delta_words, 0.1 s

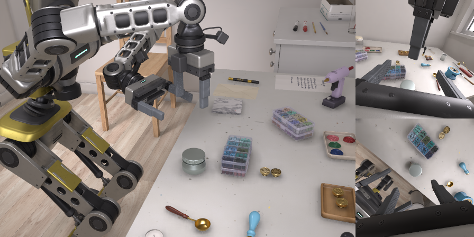R 18 381 796, 0 100 0, 64 0 -77, 78. L -25 419 828, 79 18 -59, -60 0 -80, 110. Camera 593, -2 48 88, 100 4 0

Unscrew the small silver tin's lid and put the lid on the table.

R down 19 L down 19
